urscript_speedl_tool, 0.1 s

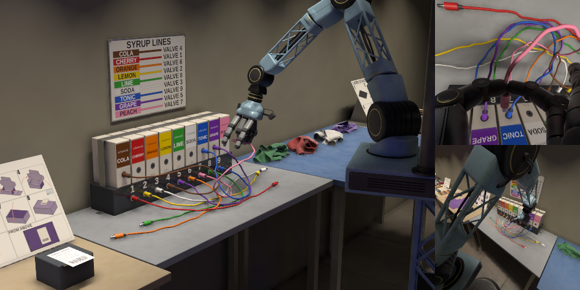R 103 588 2397, -25 96 -11, -49 -22 -84, 0, tips 0 -13 158, 30 103 173, 0 9 161, -30 102 172. Base. Camera 781, 0 24 97, 100 0 0

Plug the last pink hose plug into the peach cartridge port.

speedl(in_tool([-0.077, -0.221, 0.016, 0.07, 0.00, 0.31]), a=5)
rq_move(255)
set_thumb([0.000, 0.012, -0.005])
set_index([0.000, 0.000, 0.000])
set_middle([0.000, 0.000, 0.000])
set_ring([0.000, -0.012, 0.007])
set_base([0.000, 0.000, 0.00])
